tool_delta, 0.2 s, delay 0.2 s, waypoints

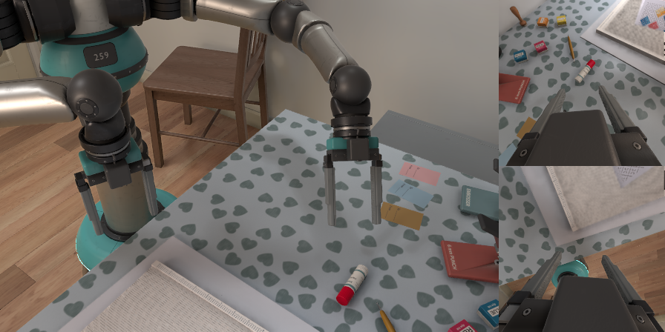R -202 524 508, 0 100 0, -88 0 -48, 80. L 181 548 530, 3 77 -64, -100 -3 -8, 66. Camera 630, 0 63 77, 100 0 0

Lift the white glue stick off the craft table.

R500500500 L508500543496517510500
